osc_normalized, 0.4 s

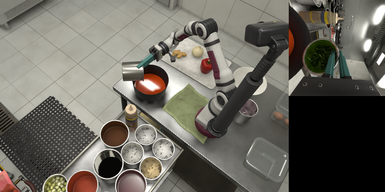R 423 96 222, 15 97 -17, 5 16 99, 12. Camera -35 636 1156, 31 -40 -86, -76 -65 3

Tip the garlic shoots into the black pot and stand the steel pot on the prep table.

[-0.113, -0.092, -0.004, 0.212, -0.289, -0.011, 1.00]
